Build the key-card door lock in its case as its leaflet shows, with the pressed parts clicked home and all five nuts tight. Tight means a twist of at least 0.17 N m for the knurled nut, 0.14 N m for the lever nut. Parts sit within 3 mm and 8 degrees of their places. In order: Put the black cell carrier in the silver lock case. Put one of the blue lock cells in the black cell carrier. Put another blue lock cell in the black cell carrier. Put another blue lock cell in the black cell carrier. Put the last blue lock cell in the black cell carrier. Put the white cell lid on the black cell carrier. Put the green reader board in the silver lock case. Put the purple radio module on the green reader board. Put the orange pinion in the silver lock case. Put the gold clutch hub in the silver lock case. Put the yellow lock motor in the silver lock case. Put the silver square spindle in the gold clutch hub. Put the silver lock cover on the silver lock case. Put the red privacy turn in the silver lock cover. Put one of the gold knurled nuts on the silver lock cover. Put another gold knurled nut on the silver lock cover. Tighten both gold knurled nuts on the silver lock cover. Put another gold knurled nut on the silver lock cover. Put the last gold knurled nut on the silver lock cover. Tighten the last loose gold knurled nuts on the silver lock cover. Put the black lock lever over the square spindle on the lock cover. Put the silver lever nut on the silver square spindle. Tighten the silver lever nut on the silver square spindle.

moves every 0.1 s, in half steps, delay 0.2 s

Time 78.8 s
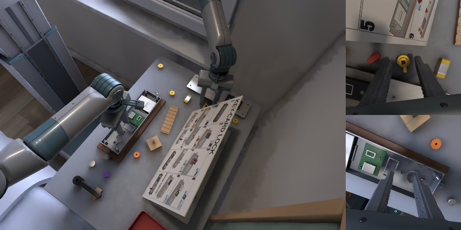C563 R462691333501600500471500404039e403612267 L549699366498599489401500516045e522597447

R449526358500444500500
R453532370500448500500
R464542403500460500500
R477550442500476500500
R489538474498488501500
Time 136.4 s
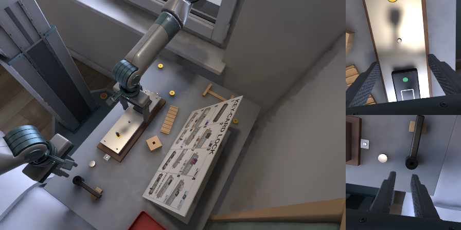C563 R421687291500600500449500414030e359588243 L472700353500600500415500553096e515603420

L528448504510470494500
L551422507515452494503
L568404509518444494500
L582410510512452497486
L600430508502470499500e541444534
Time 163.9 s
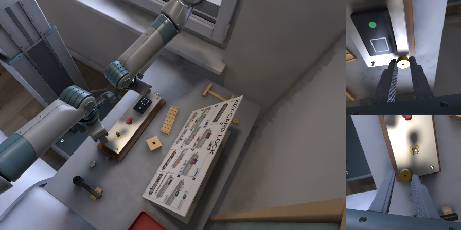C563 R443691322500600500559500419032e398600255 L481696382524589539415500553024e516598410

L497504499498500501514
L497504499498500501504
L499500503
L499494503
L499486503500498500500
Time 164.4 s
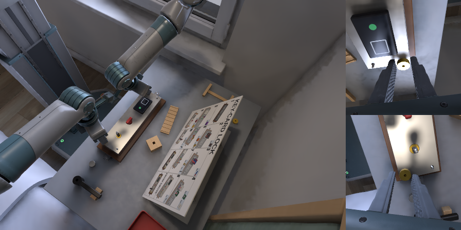C563 R443691322500600500559500419032e398600254 L481697381524589539415499553028e516598410

R498498501 L498464504497482499500
L495446503494460501500
L490450503489428504500e527484561
L489468504484400505500e522496585
L489486504482384501500e514510603
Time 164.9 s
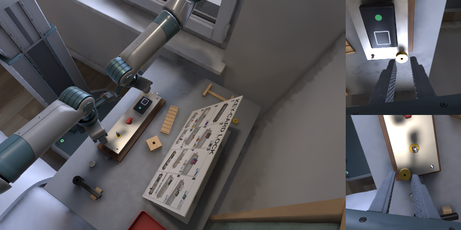C563 R443691322500600500559500419032e398600254 L480690381518590540408500540028e518597412

L489496502481378500505e506518613
L490500499481376495500e498522615
L494502497482376492500e491522614
L495502496484376489500
L500500496486376485503
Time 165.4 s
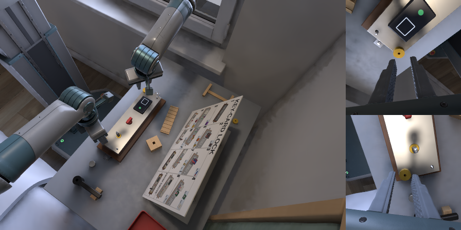C563 R443691322500600500559500419032e398600254 L478688381486595527411500454028e521598434

L500500496490376483500
L502500496492376482500e465530579
L503500498495376480500
L504500500499376479500
L505500501504378479500
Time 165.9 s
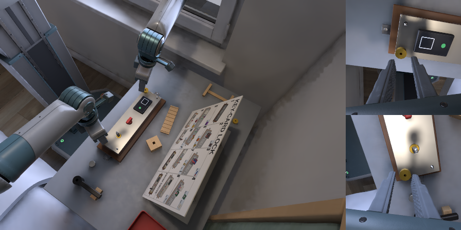C563 R443691322500600500559500419032e398600254 L478688380484599503485501401031e516604455

L505500504508382482504e454546516
L505508504507402484500
L503516505506426490500
L502516503503456494497
hold
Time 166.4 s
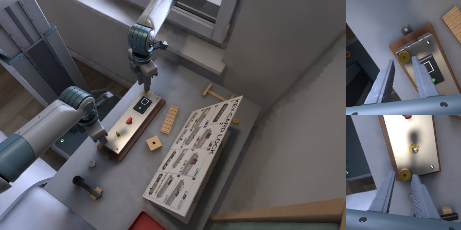C563 R443691322500600500559500419032e398600254 L479689381498600499565501424035e506614462

L498502501501494497500
hold
hold
hold
L498498501
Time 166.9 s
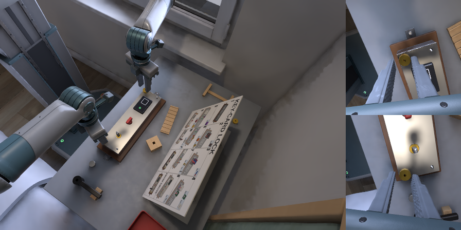C563 R443691322500600500559500419032e398600254 L480691381500600500575500433032e502617462

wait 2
R502508499500498500503 L500508500500500500503
R504520500 L503518498
R504530500500500500495 L502528499500500500495
R502532499 L502530499
R500522500 L498520501
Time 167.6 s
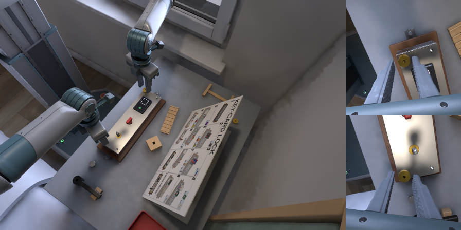C563 R443693322500600500559501419035e398600255 L480693381500600500575500433035e502618462

R498510501499500498487 L498510501500500500482
hold
hold
hold
R498500501500500500492
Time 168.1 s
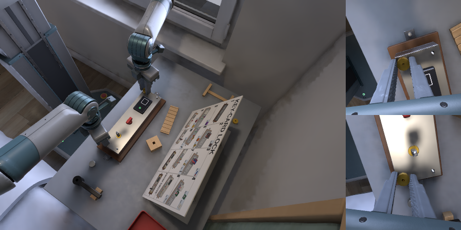C563 R444697322500600500559500419024e398602256 L480697381500600500575500433024e501619462

R498502501 L498500501500500500492
R498502501500508500500 L498500501500508500500e510492497
R498502501500548500500 L498502501500550500500e528478488
R498504501500596500500 L498502501500596500500
R498502501500630500500 L498502501500630500500e556454474
R498502501500644500500 L498502501500642500500
R498502501500648500500 L498502501500646500500e558446464
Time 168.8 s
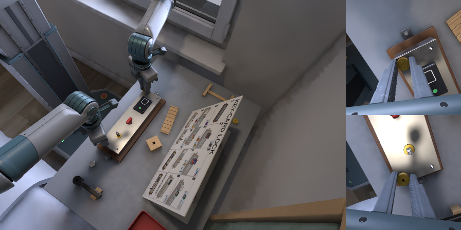C563 R444697322500600500537500407024e395604257 L480697381500600500555500417024e504616460

R498502501500648500500 L498502501500648500500
R499502503500648500500 L498502501500648500500
R499502503500648500500 L498500501500648500500e547444454
R499502503500648500500 L498500501500648500500
R499502503500648500500e447556559 L498500501500648500500e545440443
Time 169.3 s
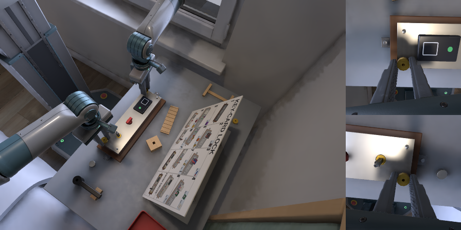C563 R444697322500600500435500424024e383616264 L480697381500600500452500412024e516604453

R499502503500648500500 L497500499500648500500
R499502503500650500500 L497500499500648500500
R499502503500650500500 L497500499500646500500e534438431
R499502503500648500500e456554586 L497500499500646500500
R499502503500648500500 L497500499500646500500
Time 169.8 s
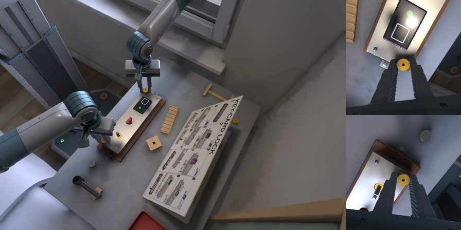C563 R443697321500600500403500525024e372627276 L480697381500600500400500505024e525592442

R499502503499648498500 L497500499500648500500
R499502503499650498500e467548610 L497500499500648500500e515432403
R501502502499648498500 L497500499500646500500
R499502503500646500500e480536600 L497500499500644500500
R499502503500644500500e490520562 L498500501500642500500e495444408
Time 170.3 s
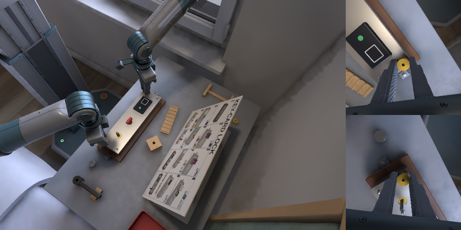C563 R443697322499600500480500598024e363638296 L480697381500600500461500592024e531577425

R499502503500642500500e497508527 L498500501500642500500e493466441
R499502503500642500500e500502507 L498500501500640500500e496486474
R498502501500642500500e501500502 L498500501500640500504e498496492
R498502501500642500500e500500500 L498500501500640500500e498500497
R498502501500642500500e502500499 L498500501500640500500e499500498
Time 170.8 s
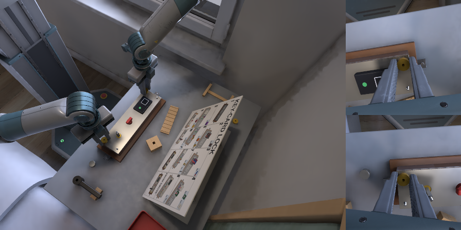C563 R443697322500600500577500564024e361642309 L480697381500600500563500578023e530567409

R498502501498640501500e503500498 L498500501500638500500e500500500
R498502501498612501500e504500500 L498500501500610500500e500500500
R498502501500566500500 L498500501500564500500
R498502501500528500500 L498500501500526500500
hold
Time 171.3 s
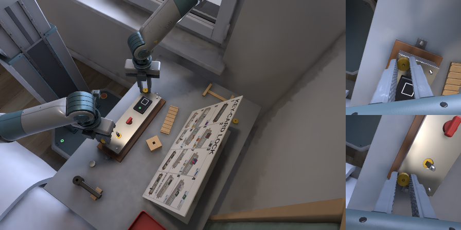C563 R444697322500600500595500468024e361642309 L480697381500600500599500487023e530567408

hold
hold
hold
R498500501500454500514 L498490501500500500514e503498510
R498500501500406500506 L498482501500492500507e508504530
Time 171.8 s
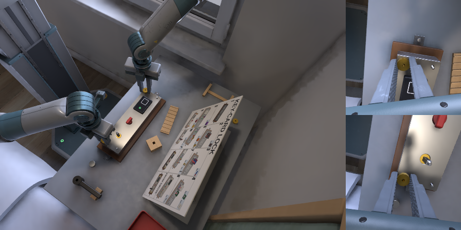C563 R444697322500600500590500457024e360642309 L480697381500600500597500476023e530567408

R498500501500376500500 L498480501500456500500e512522563
R500498500500370500500 L498490501500416500500e508546584
R498498501500368500500 L499496503500384500500
R498498501503364501500 L499498503499370498500
R497498499503362501500 L499498503499362498500
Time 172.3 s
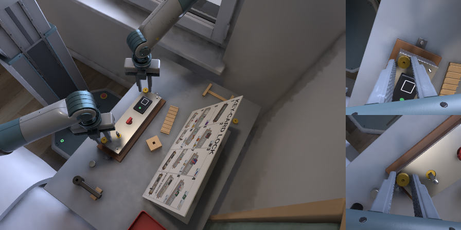C563 R444697322500600499596500528030e364637294 L480694380500600500600500507030e532570417

R497498499503362501500 L498500501499360498500
R497498499500360500500 L500500500500360500500
R498498501500360500500 L501500502500362500500
R498498501501360502500 L501500502499362498500
R498498501503362501500 L499500503499360498500
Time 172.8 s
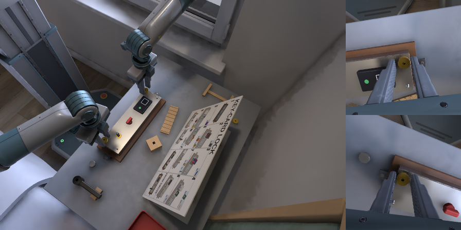C563 R444697322500600499523501597030e373627276 L480694380499600501544500590030e529585436

R497498499503362501500 L498500501499360498500
R497498499503360501500 L498500501499360498500e462552546
R498498501501360502500 L498500501500360500500
R498498501500360500500 L498498501500360500500
R498498501500360500500 L498500501500360500500
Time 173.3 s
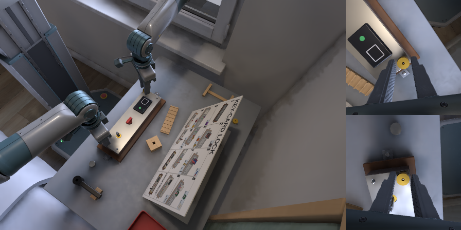C563 R444697322500600500426500568030e383616264 L480694381500600500443500582030e521598449

R498498501500360500500 L498498501501360497500
R497498499501362502500 L498500501501360497500e453550530
R498498501501362502500 L498500501502362499500
R500498500501360502500 L500500500500362500500
R498498501501360502500 L498498501500362500500
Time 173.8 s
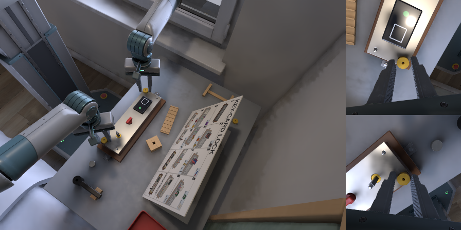C563 R443697322500600500405500469030e394605257 L480694381500600500401500490030e511609457

R498498501500366500500e567442488 L498498501499366498500e443546522
R498498501500374500500 L498498501499374498500e454538516
R497498499500378500500 L498500501501376497500e458534511
R498498501501372502500 L498500501502372499500
R497498499501388502500 L498500501500366500500
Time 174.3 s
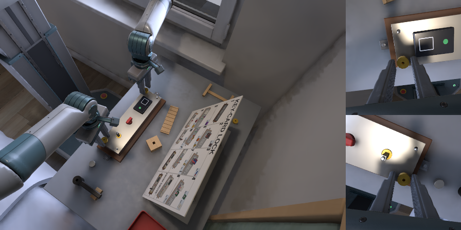C563 R444697322501600500477500403030e408593254 L480694381500600500456500410030e499619463

R500498500500428500500 L498500501499362498500e427548510
R497498499498468501487 L499504503499382498500
L498510501501426497500
R498500501500520500500 L498514501
R498500501500566500500
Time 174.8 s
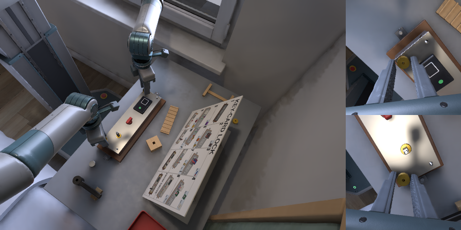C563 R444697322500600500536500407024e418584254 L480695381499600500548500412030e486629465

R498500501500608500500 L498504501500500500487
R498500501500632500493
R498500501500640500500 L498500501500522500500
R499500503500640500500 L498500501500566500500
R499500503500640500504 L498500501498606501493e565460492
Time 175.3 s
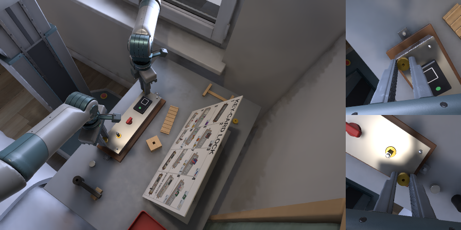C563 R444697322500600500475500403023e410591254 L480697381500600500554500416023e483630465

R499500503500642500500 L498500501498630501504
R499500503500642500500 L498500501500638500500
R499500503499642498500e443550522 L498500501500640500500e571448479
R499500503499640498500 L498500501500640500500
R499500503501642497500 L498500501500640500500
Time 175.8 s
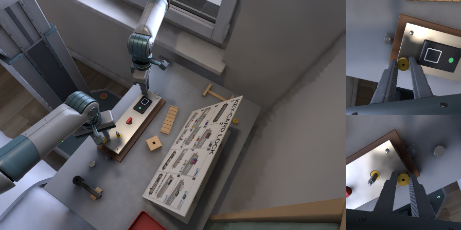C563 R444697322499600500403499475023e396604257 L480697381500600500474500404023e495623464

R499500503502642499500 L498500501500640500500
R498500501502642499500 L498500501500640500500e558450468
R498500501500640500500 L498500501500640500500
R498500501500640500500 L498500501500640500500
R499500503500642500500 L498500501500640500500
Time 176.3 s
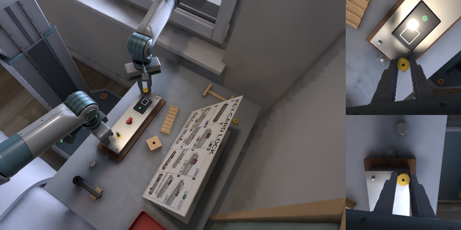C563 R444697322500600500431500573023e384615263 L480697381500600500403500476023e508612459

R499500503500642500500 L498500501500640500500e548446455
R499500503500642500500 L498500501500640500500
R499500503500640500500 L498500501500638500500
R499500503500640500500 L498500501500638500500
R499500503500640500500 L498500501500640500500
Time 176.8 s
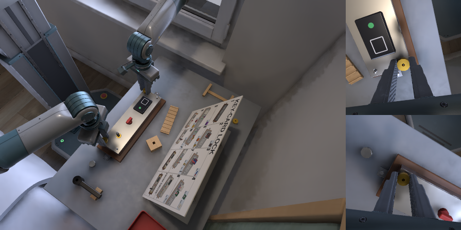C563 R444697322500600500530500595023e373626274 L480697381500600500432500574023e519601450

R499500503498642501500 L498500501500640500500e536440435
R499500503498642501500 L498500501500640500500
R499500503500642500500 L498500501500640500500
R499500503500642500500 L498500501500640500500
R499500503500620500500 L498500501500640500500
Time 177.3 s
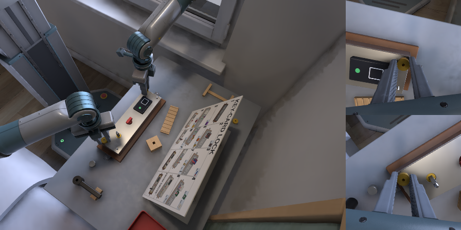C563 R443697322500600500598500520023e365636291 L480697381500600500531500595023e527588438

R499500503500576500500 L498498501500640500500
L498498501500640500500
L497498499500640500500
L498498501500618500500
L498498501500574500500
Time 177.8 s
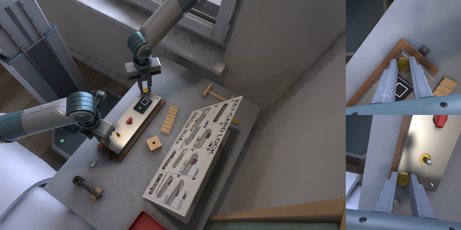C563 R443697322500600500590500457023e361643308 L480697381499600500598501519023e531574420

hold
hold
hold
hold
R499500503500452500514 L498490501500500500514
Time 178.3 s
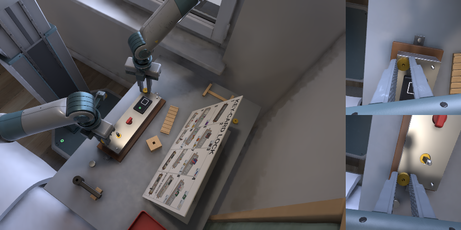C563 R443697322500600500590500456023e361643309 L480697381499600500597501476023e530567409

R499500503500406500507 L497482499500492500507e507500524
R498500501500376500500 L499482498499456498500e507528559
R499498498500370500500 L498492501500416500500e506550585
R497498499500368500500 L499498503500384500500e499564593
R498498501502364499500 L502498503500370500500
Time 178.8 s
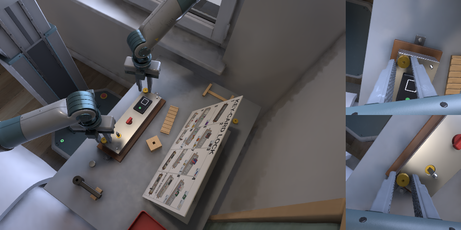C563 R444697322500600500600500508030e363639299 L480695380500600500600500490030e531568413

R498498501503362501500 L501498502500362500500
R497498499503360501500 L499500503501360497500
R497498499501360502500 L499500503501360497500
R497498499500360500500 L498500501499360498500
R498498501502360499500 L500500500499360498500
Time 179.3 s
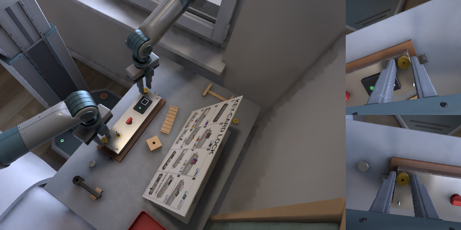C563 R444697322500600500544500590030e371629279 L480695381499600501562500579030e530582432

R498498501503360501500 L498500501499362498500
R498498501501360502500 L499500503499362498500
R498500501501360502500 L499498503500360500500e463550547
R498500501501362502500 L498498501500360500500
R497498499501362502500 L500498500500360500500
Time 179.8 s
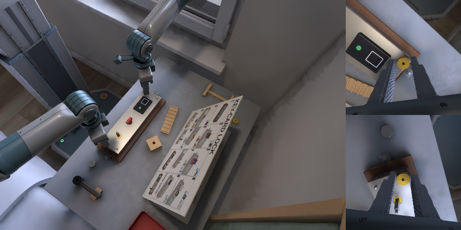C563 R444697322500600499442501582030e381618266 L480695381500600500462500592030e523596447

R497498499503362501500 L498500501499360498500
R497498499502360499500 L498500501501360497500
R498498501500360500500 L498500501501360497500e453550530
R498498501500360500500 L498500501500362500500
R500498500501360502500 L500500500500362500500
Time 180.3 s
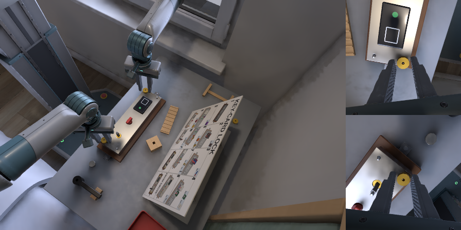C563 R443697322500600500401500490030e392607258 L480695381500600500401500511030e513607456

R498498501501362502500e570440484 L498500501500362500500
R498498501501366502500 L498498501501366497500
R498498501500374500500 L498498501501374497500e451538515
R497498499500376500500 L498498501499376498500e456532512
R498498501500372500500 L498500501499372498500
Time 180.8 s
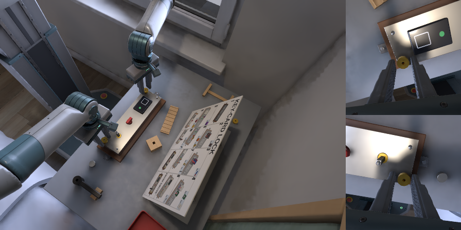C563 R444697322500600500459500409030e406595254 L480695381499600500440500420030e501618462

R498498501500388500500 L498500501500366500500
R498498501498428501500 L498500501500362500500e428548508
R497498499498468501487 L499502503502382499500
L497510502501426497500
R498498501501520502500 L498514501
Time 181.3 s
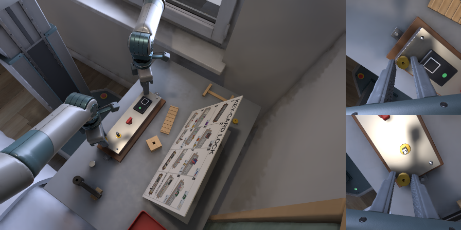C563 R444697322500600500535500406030e418585255 L480695381499600500535500406030e489627465

R498500501501566502500 L498512501
R498500501500608500500 L500504500499498498487
R498500501500632500493
R498500501502640499500 L498498501500522500500
R499500503502642499500 L498498501500566500500
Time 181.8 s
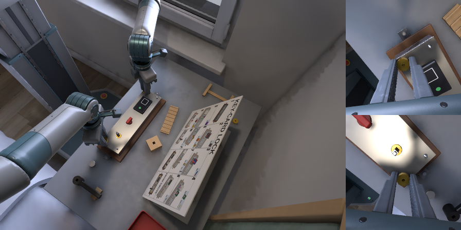C563 R444697322499600500506500400024e414588254 L480697381500600500555500416024e482631465

R499500503500642500500 L498500501500608500492e569458492
R499500503500640500500 L498500501500632500500
R499500503500640500500 L498500501501638502500
R499500503499640498500e445550521 L498500501501640502500
R499500503499642498500 L498500501501640502500
